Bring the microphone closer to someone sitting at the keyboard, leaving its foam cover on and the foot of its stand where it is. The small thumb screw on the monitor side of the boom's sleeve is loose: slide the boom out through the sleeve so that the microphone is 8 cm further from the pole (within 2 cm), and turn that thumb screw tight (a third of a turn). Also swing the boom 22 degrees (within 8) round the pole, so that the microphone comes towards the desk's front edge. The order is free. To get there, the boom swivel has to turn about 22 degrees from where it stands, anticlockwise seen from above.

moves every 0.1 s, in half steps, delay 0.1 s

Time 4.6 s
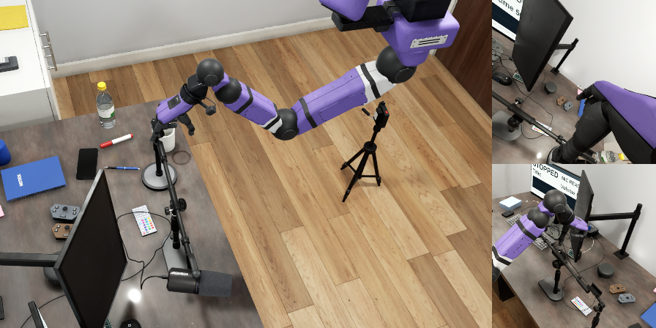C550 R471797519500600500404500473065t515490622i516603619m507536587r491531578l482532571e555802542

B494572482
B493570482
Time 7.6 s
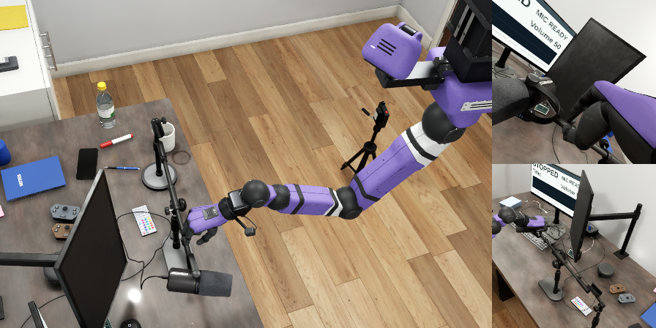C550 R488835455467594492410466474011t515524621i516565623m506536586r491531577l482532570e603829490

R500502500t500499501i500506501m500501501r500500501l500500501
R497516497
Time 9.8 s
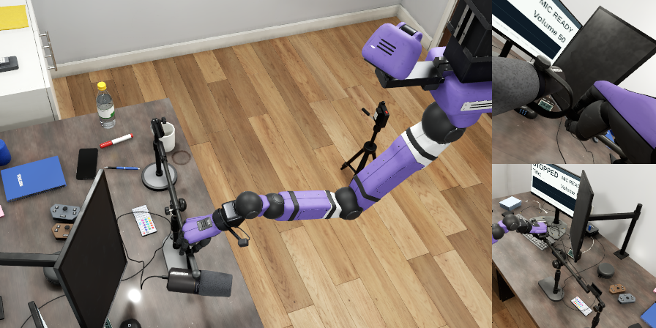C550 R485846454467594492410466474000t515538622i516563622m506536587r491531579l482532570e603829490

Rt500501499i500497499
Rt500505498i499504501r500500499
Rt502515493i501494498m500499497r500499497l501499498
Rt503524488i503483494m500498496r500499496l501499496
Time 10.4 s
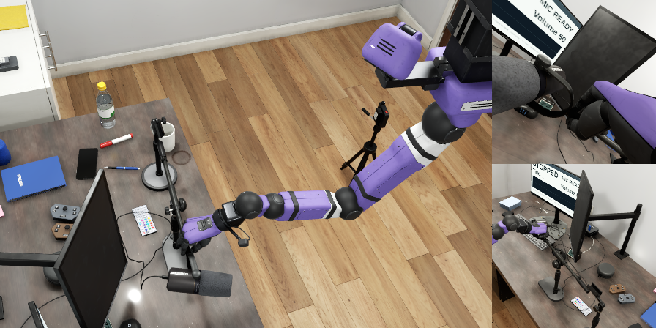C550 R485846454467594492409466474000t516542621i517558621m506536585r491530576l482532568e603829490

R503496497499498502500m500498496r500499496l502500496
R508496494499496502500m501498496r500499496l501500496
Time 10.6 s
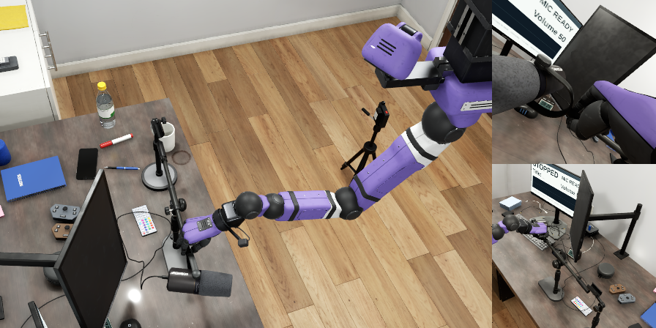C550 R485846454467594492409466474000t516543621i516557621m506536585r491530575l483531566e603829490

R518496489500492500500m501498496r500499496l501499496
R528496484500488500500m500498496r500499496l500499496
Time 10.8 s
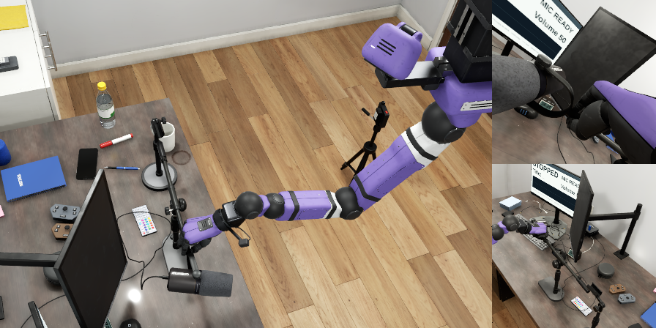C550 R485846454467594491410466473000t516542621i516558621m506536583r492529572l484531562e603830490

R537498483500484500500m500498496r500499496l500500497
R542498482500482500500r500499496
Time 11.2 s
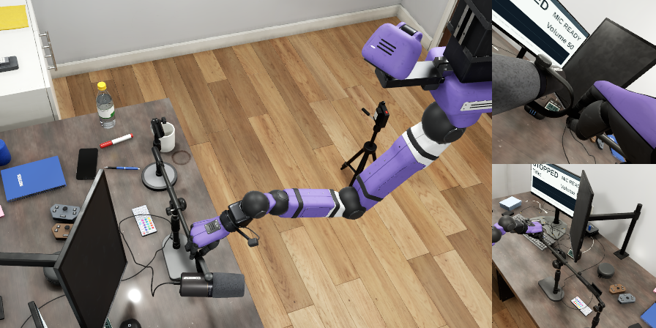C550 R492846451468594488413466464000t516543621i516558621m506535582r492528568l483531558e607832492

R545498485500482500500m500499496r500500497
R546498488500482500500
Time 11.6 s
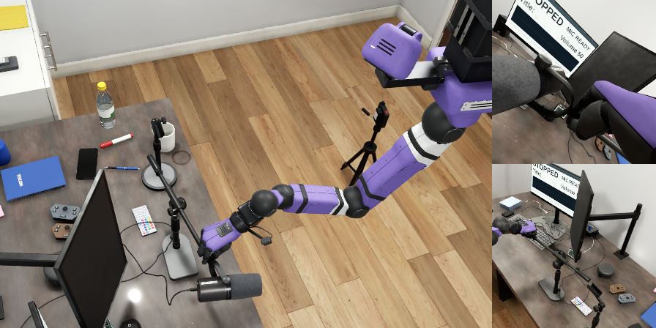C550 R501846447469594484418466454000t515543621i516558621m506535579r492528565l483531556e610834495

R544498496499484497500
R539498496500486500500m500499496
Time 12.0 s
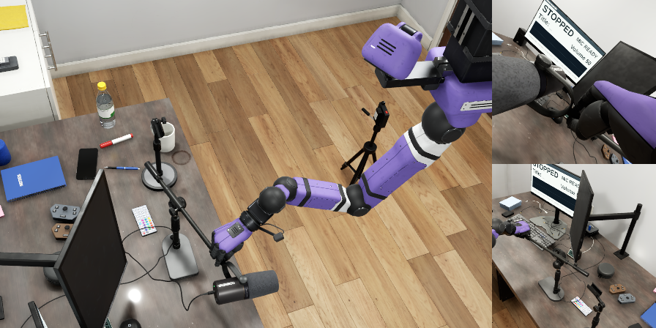C550 R509846446472594481424466445000t515543621i516558621m506534575r492529564l483531556e613836497

R509498499m500499497
hold
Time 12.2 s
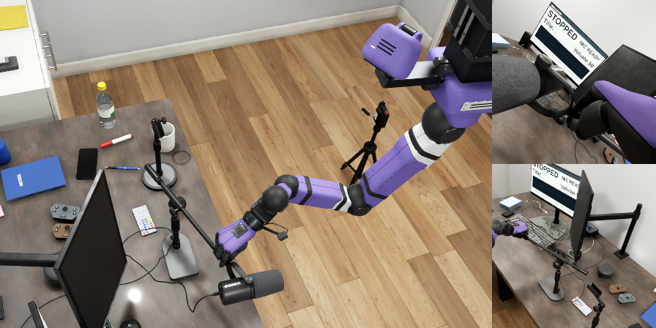C550 R512846446472594480426466443000t515543621i516558621m507533572r492529564l483531556e613836498

hold
R500498500
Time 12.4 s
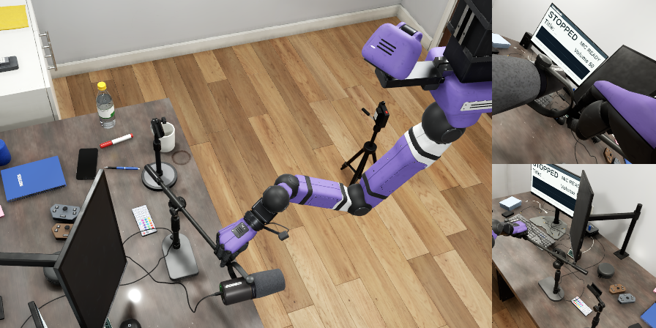C550 R512846446472594480426466442000t515543621i516558621m507533571r492529564l483531556e613836498

Rt502517492i502486496
Rt501506498i501495499r500500499
Rt500499500i500501500r500500499
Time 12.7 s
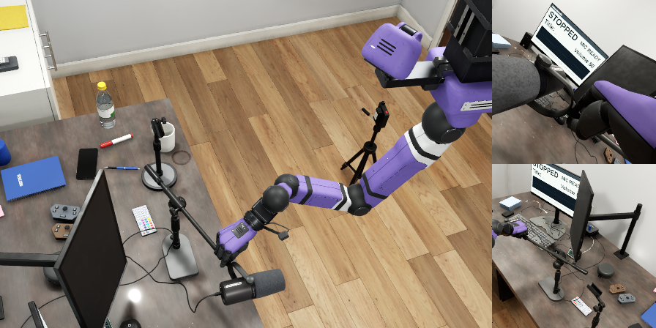C550 R512846446472594480426466442000t515543621i516558621m507533571r492529564l483531556e613836498

Rt500499500i500501500r499500500
Rt500498499i500502500r499500500
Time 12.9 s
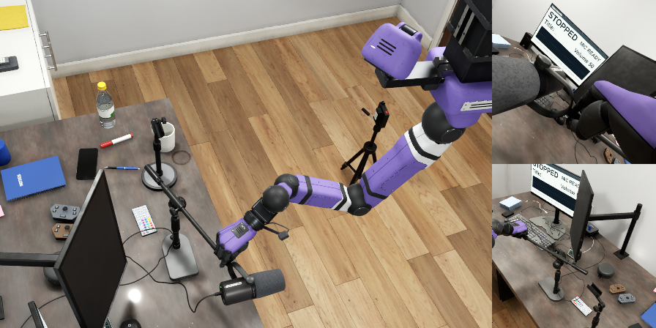C550 R512846446472594480426466442000t515541621i516560622m507533570r492529564l483531556e613836498

Rt500497499i500504500r500500499
Rt500483500i499513501m500500506r500501506l499501504
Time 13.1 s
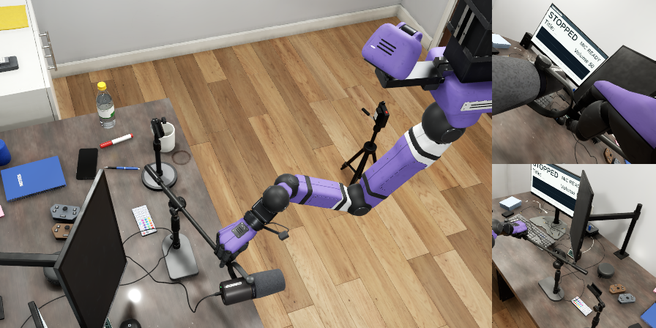C550 R512846446472594480426466442000t515540621i516560622m507533570r492529565l483531556e613836498

Rt500483501i499513501m500501505r500501507l499500506
Rt500488501i499508501m500502510r500501505l500500510
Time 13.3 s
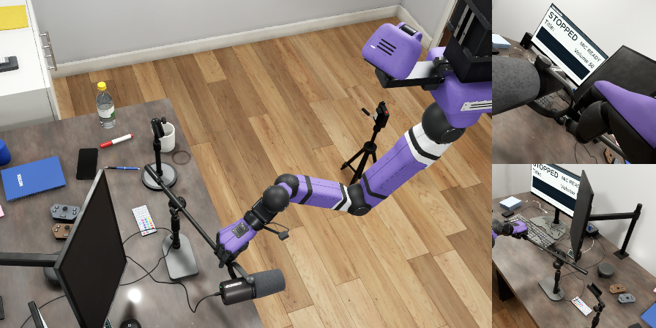C550 R512846446472594480426466442000t515534621i516566622m507533572r492529566l483531557e613836498

Ri500501500m500501506r500502507l500501507
R502498501m500501504r500501503
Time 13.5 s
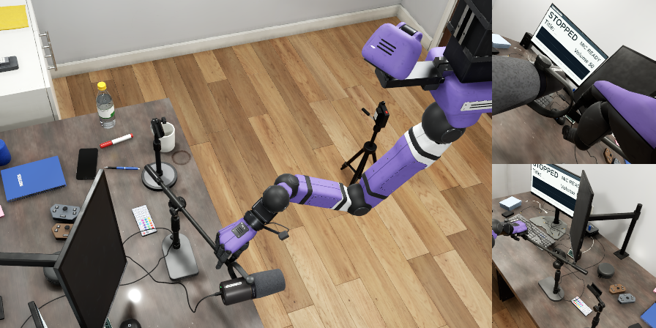C550 R512846446472594480426466442013t515525622i515573623m507533575r492529571l482531561e613836498

R506488502497506501500i500499500m500501503r499501503l500501502
R508476507496516501500m500501503r499501503l500500502
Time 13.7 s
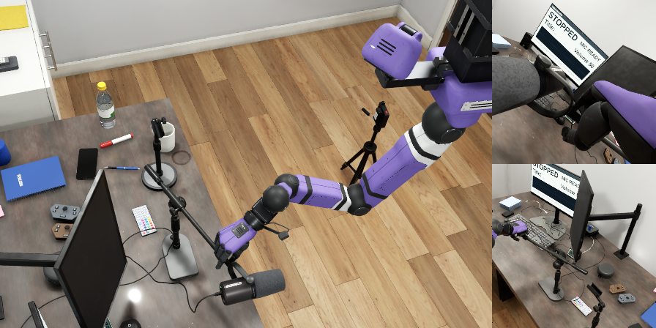C550 R512846446472594480426466442016t515522622i515572623m507534580r492531575l482532566e613836498

R504464514491526501500m500501503l500500502
R491456522489534501500m499501503l500500502
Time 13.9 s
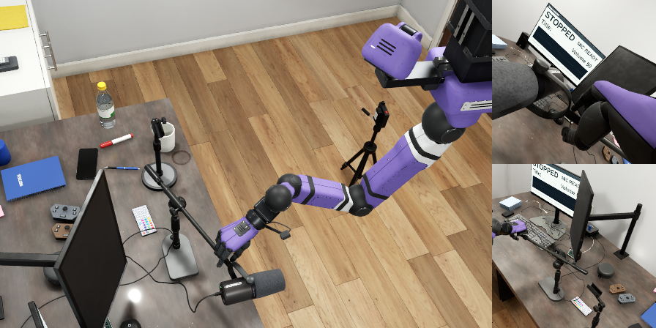C550 R513844446471594480423465447016t515522622i515573623m507535582r491531576l482532567e615837498

R475458532488538498500m499501503l500500503
R460462539487540496500m500501503l500500502
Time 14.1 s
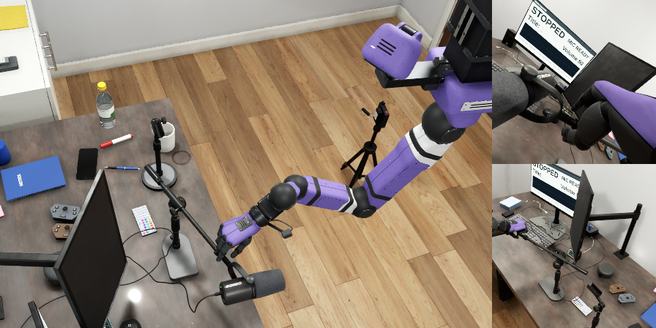C550 R512839449468593480418463457017t515522622i515573623m507535584r491532578l482532568e617838497

R447472546488538492500
R439480551489538490500
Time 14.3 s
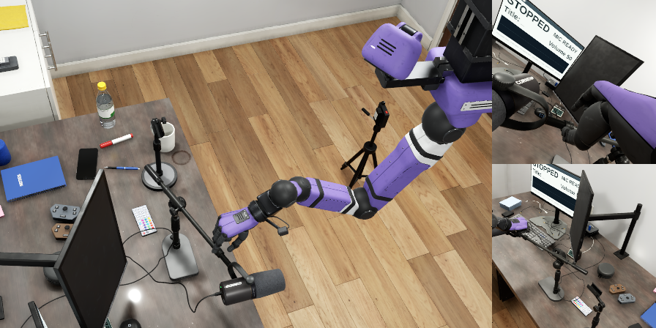C550 R508835452467592480412462471017t515522622i515573623m506536586r491532578l482532570e617837496

R433486556489538490500
R432492558489538488500
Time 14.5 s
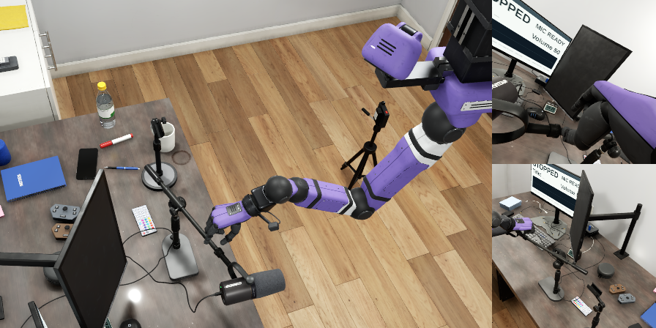C550 R504834456468593480409464481017t515522622i515573623m507536587r491532578l482532570e614836495

R436496561491536484500
R437496561491536484500
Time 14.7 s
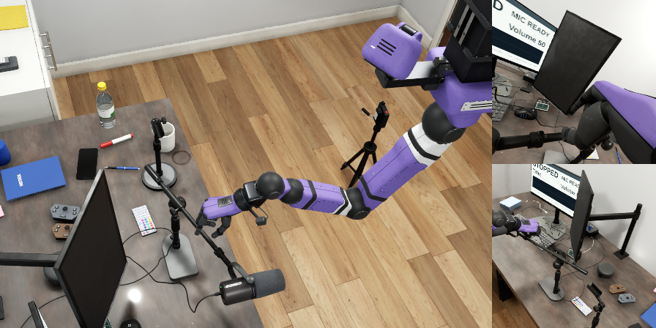C550 R496833463469593480405468498017t515522622i515573623m507536587r491532578l482532570e609834493

R444500559489536482500
R450502555489536482500
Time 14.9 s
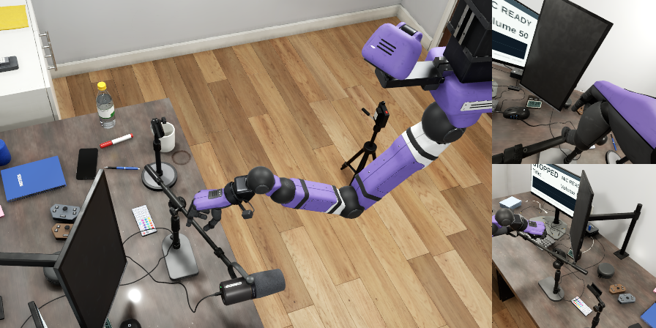C550 R490832469473594480404474511017t515522622i515573623m507536587r491532578l482532570e603830492

R456500551489534482500
R461500546487534481500
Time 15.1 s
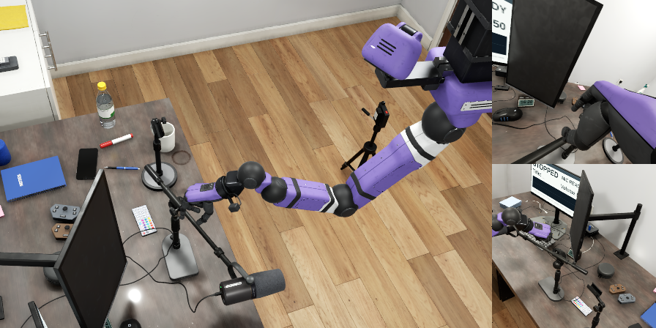C550 R485832475476595479405481524017t515522622i515573623m507536587r491532578l482532570e597826490

R468500540488534479500
R472500533488534479500
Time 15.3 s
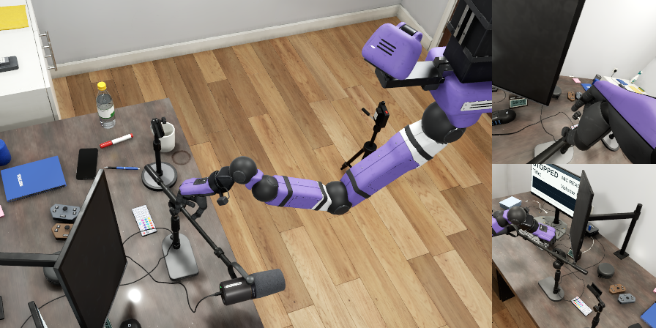C550 R482832479479595477406487533017t515522622i515573623m507536587r491532578l482532570e591820488

R476500522490532480500
R481500519491532478500
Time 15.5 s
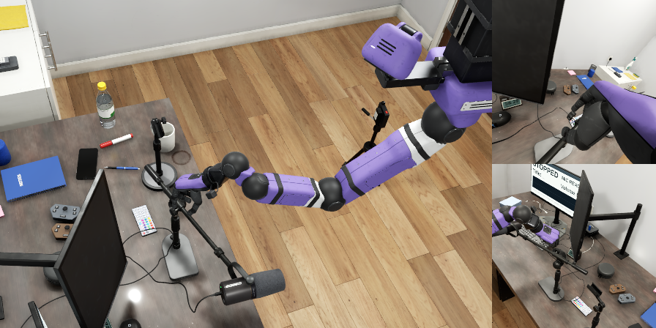C550 R479832483484595474412498547017t515522622i515573623m507536587r491532578l482532570e585814487

R485500512493532477500
R491500509495532477500
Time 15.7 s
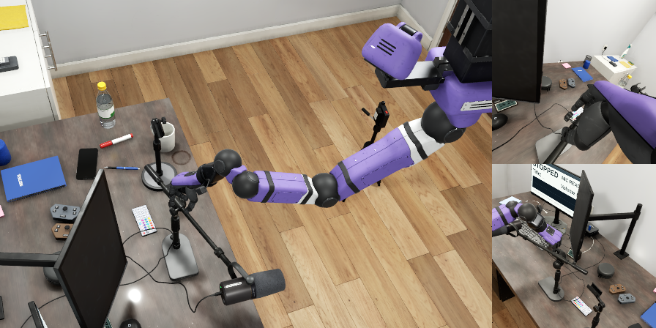C550 R477833485488595472418506556017t515522622i515573623m507536587r491532578l482532570e579807485

R498500506498526480500
R503500505499520483500
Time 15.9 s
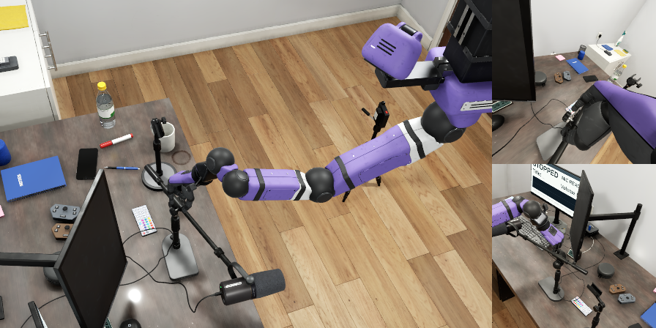C550 R477833486492595471425514565017t515522622i515573623m507536587r491532578l482532570e574799483

R503500503503514486500
R503498503503510492500
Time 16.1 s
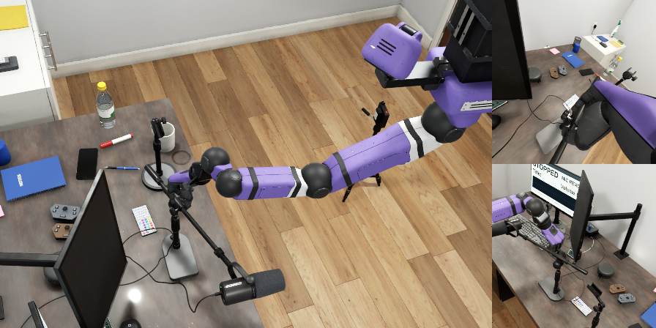C550 R477833486495595471430517569017t515522622i515573623m507536587r491532578l482532570e571792482

R502498501501504496500
hold
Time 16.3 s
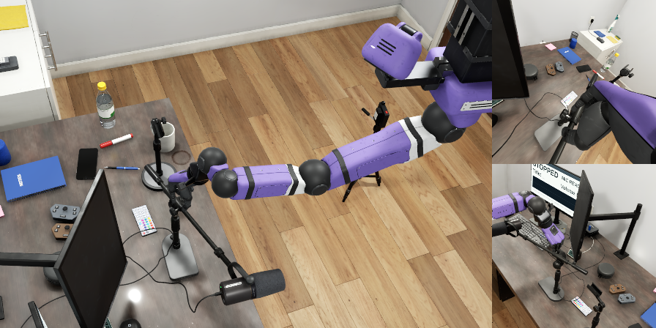C550 R477832487498596472434520573017t515522622i515573623m507536587r491532578l482532570e570789481

hold
hold
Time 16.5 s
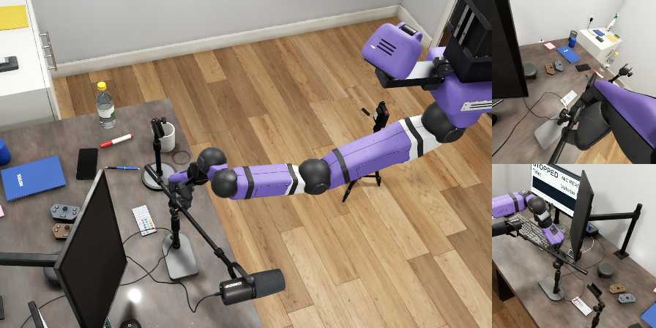C550 R478832487498596472435520573017t515522622i515573623m507536587r491532578l482532570e569788481

R490508505503504499500
R479516508503506499500
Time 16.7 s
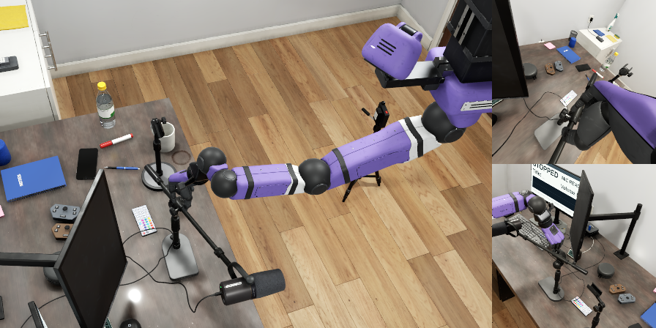C550 R478832487498596472435520573017t515522622i515573623m507536587r491532578l482532570e569788481

R477526507503508499500
R480534502501506498500
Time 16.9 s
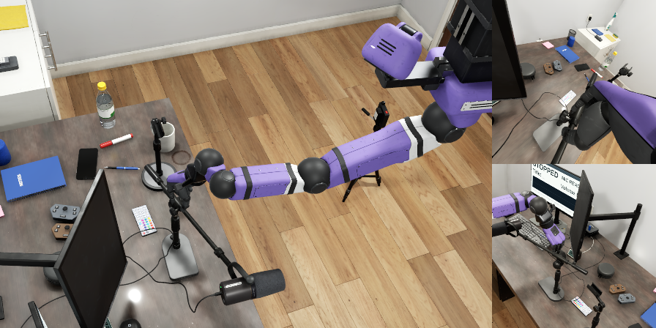C550 R476833487499596473437520575017t515522622i515572623m507536587r491532578l482532570e569786481

R487538496501504498500
R492536493
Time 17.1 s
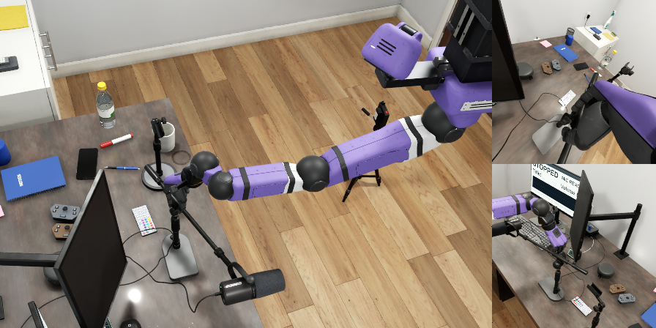C550 R474837488499596473439520576017t515522622i515572623m507536587r491532578l482532570e568785482

R498528493
R500520494
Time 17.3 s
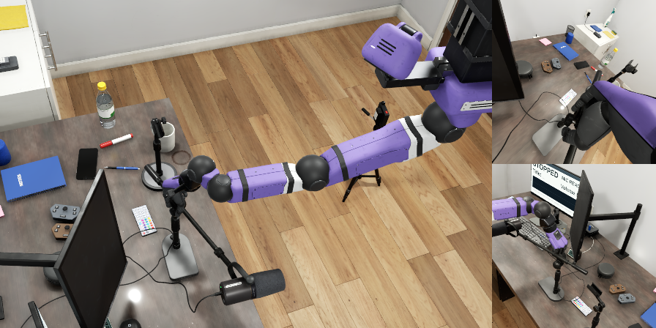C550 R473841487499596474440520577017t515522622i515572623m507536587r491532578l482532570e568785482

R499510497
hold
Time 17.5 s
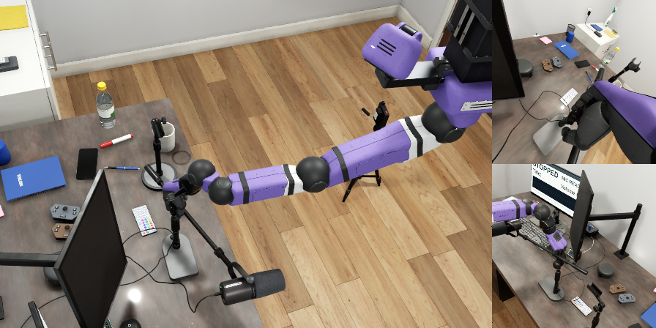C550 R473843487499596474439520577017t515522622i515572623m507536587r491532578l482532570e569787482

hold
hold
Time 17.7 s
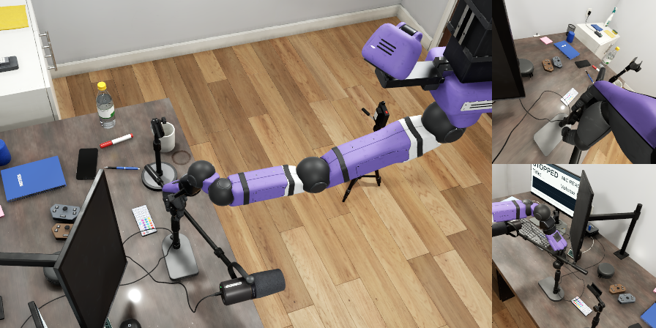C550 R473844486499596474439520577017t515522622i515572623m507536587r491532578l482532570e569787482

Rt500504500i500496500
Rt500505500
Rt500505500i500495500
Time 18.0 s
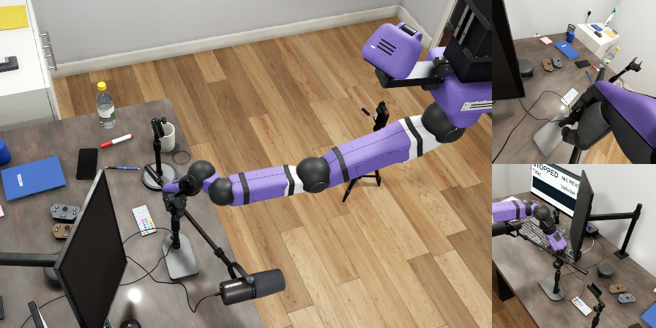C550 R473844486499596474439520577016t515523622i515572623m507536587r491532578l482532570e569787482

Rt500504500i500495499
Rt500504500i500494499
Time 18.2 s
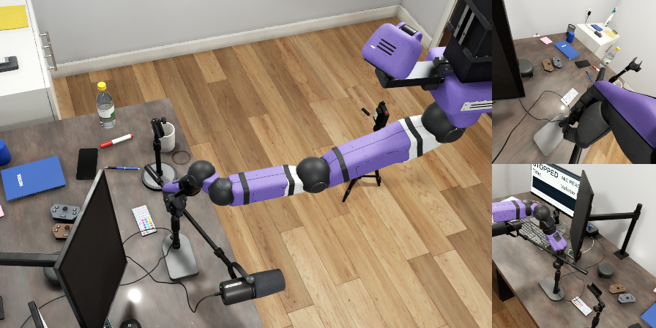C550 R473844487499596474439520577010t515527622i515569623m507536587r491532578l482532570e569787482

Rt500504500i500501500
Rt500504500i500503500
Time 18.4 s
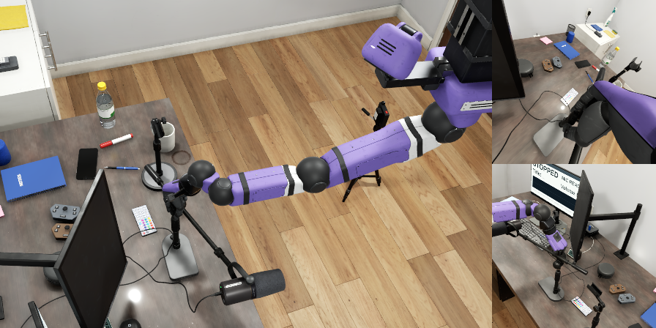C550 R472844487499596474439520577008t515528622i515567623m507536587r491532578l482532570e569787482

Rt500503499i500498500
Rt501511496i502488498m500499497r501499496l501500498
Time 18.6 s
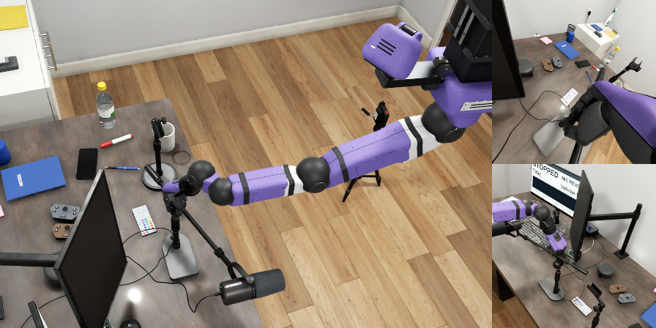C550 R473844486499596474439520577007t515530622i515569623m507536587r491532578l482532570e569787482

Rt502518492i503480495m500498496l502499496
Rt502520491i503479494m500498496r500499496
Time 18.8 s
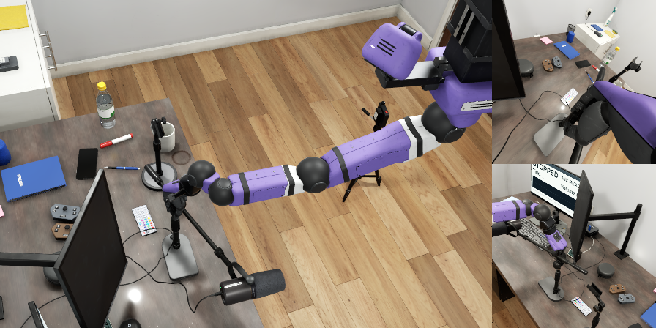C550 R473844486499596474439520577005t515532622i515567623m507536586r491532578l482532569e569787482

R500498500t502521491i503479494m500498496r500499496l501499496
Rt502520492m500498496r500499496l501499496
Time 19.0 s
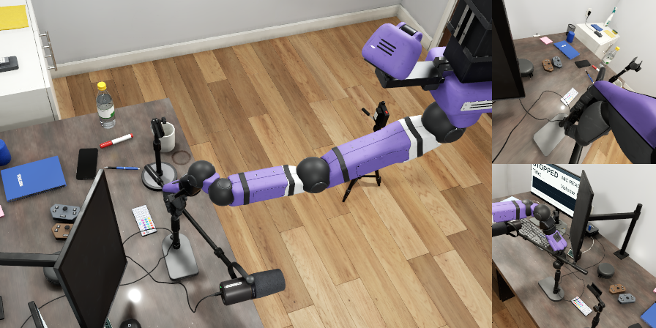C550 R473844486499596474439520577003t515532621i515566622m507535583r492531575l483531566e569787482

Rm500499496r500499496l501500496
Rm500499496r500499496l501500496
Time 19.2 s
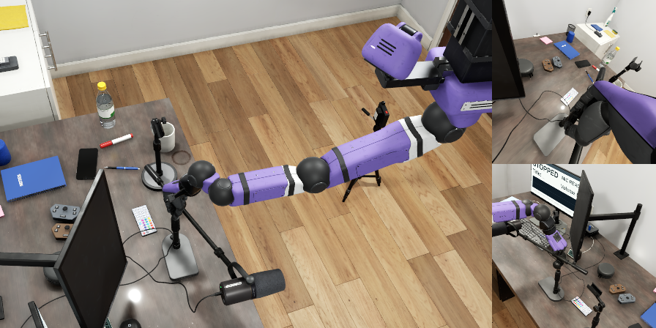C550 R473844486499596474439520577002t515533621i515566622m507533581r492530573l483531563e569787482

Rm500499496r500499496
Rm500499496r500499496l500500497
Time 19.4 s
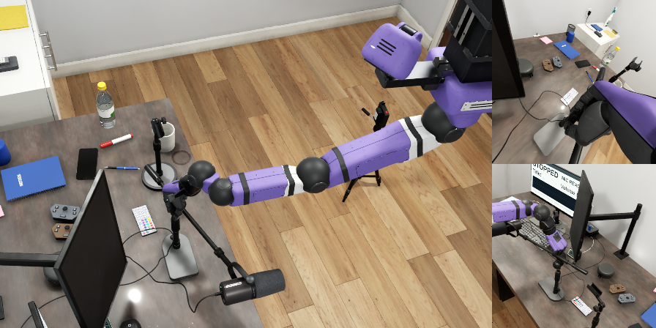C550 R473844486499596474439520577002t515532621i516566622m507533579r492530571l484531561e569787482

R500498500507500504500m500499496r500499496
R501498496518500515500m500499496r500500496l500500498
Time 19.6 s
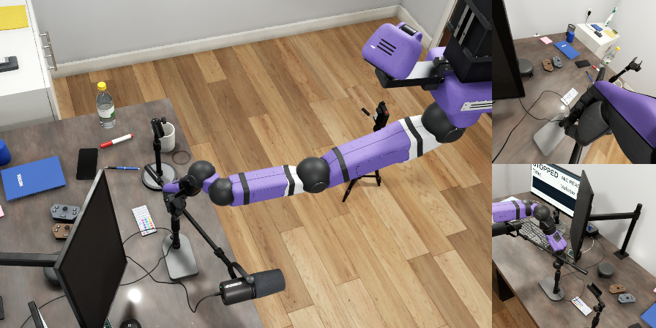C550 R473844486499596474439520577002t515532621i516566622m507532577r492529569l484531559e569787482

R502498494527500521500
R504500495530500525500m500500497r500500497
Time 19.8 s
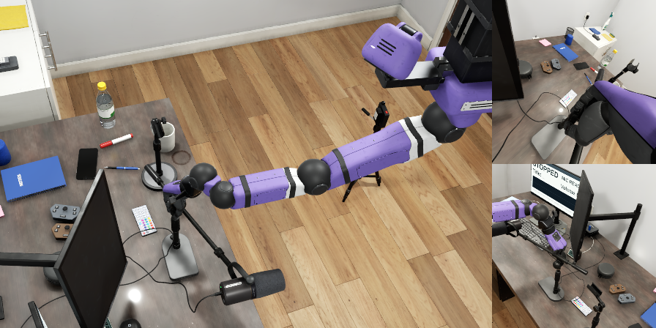C550 R473844486495598479439514578001t515532621i516566622m507532574r492528566l483531557e570789480

R502500494530502525500
R504500495530502525500
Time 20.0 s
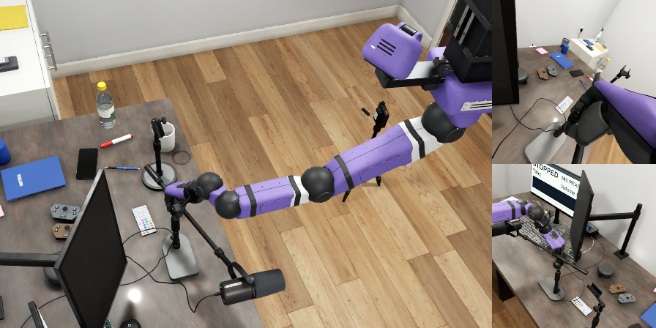C550 R473844486489598486438504578001t515532621i515566622m507532573r492529566l483531557e573793477

R502500494530500523500
R504502495530500523500
